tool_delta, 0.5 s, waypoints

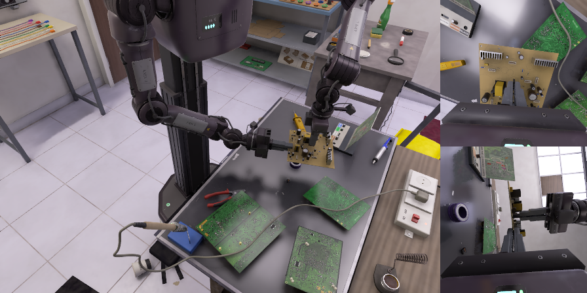R 252 713 731, 97 -2 -24, -2 -100 1, 2. L 329 680 729, 1 100 0, -20 0 -98, 3. Base. Camera 847, 0 70 72, 100 0 0

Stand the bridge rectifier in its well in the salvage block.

R500501500499500500498 L502498481499501499501 B499500500
